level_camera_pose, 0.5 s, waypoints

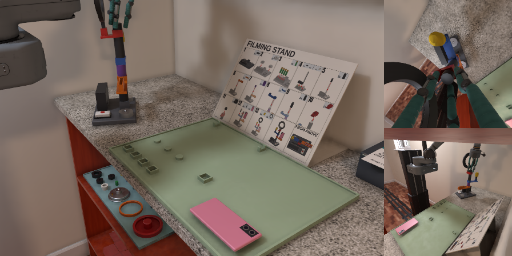R -251 181 1212, -21 98 -2, 86 19 47, 42. Camera 1386, 0 43 90, 100 1 0
R437545553479598498586519547042

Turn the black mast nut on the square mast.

R437545553479598499587519546023
